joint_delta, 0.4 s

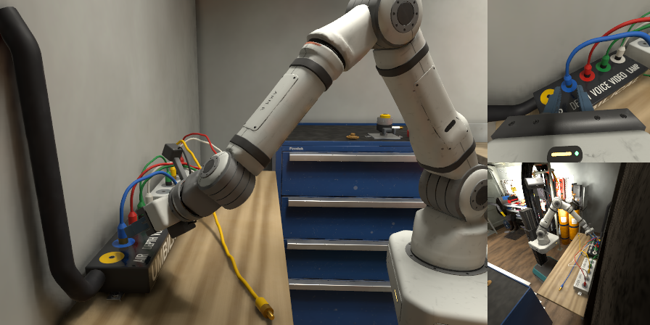R joints -38 31 107 -92 42 129, 648 273 92, 82 -21 -53, -27 -96 -3, 30. Torso joints 420. Camera 297 844 379, 25 -94 -25, -97 -26 0

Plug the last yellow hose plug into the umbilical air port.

R494433483835473273500
